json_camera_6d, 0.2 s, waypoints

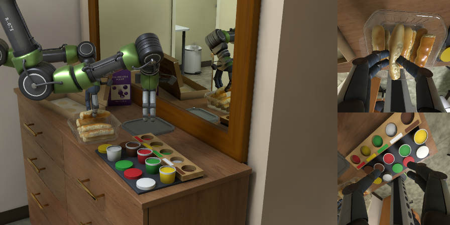R -63 2 1443, -2 94 34, 2 34 -94, 58, tips 0 -38 145, 12 37 146, -12 37 146. L -299 -1 1755, -2 94 33, 40 31 -86, 14, tips 0 14 145, 12 -17 147, -12 -16 147. Base. Camera 1588, 2 -94 -34
{"right": {"position": [-0.063, 0.002, 1.443], "rotation": [1.000, 0.009, 0.030, 0.025, 0.337, -0.941], "gripper": 0.058, "thumb": [0.000, -0.038, 0.145], "index": [0.012, 0.037, 0.146], "middle": [-0.012, 0.037, 0.146]}, "left": {"position": [-0.299, -0.001, 1.755], "rotation": [0.918, -0.115, 0.379, 0.396, 0.314, -0.863], "gripper": 0.014, "thumb": [0.000, 0.014, 0.145], "index": [0.012, -0.017, 0.147], "middle": [-0.012, -0.016, 0.147]}, "base": [0.000, 0.000, 0.000]}

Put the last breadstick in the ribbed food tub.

{"right": {"position": [-0.063, 0.001, 1.443], "rotation": [1.000, 0.009, 0.030, 0.025, 0.336, -0.941], "gripper": 0.058, "thumb": [0.000, -0.038, 0.145], "index": [0.012, 0.036, 0.147], "middle": [-0.012, 0.036, 0.147]}, "left": {"position": [-0.305, 0.031, 1.773], "rotation": [0.922, -0.119, 0.368, 0.386, 0.318, -0.866], "gripper": 0.010, "thumb": [0.000, 0.013, 0.145], "index": [0.012, -0.015, 0.147], "middle": [-0.012, -0.015, 0.147]}, "base": [0.000, -0.001, 0.000]}
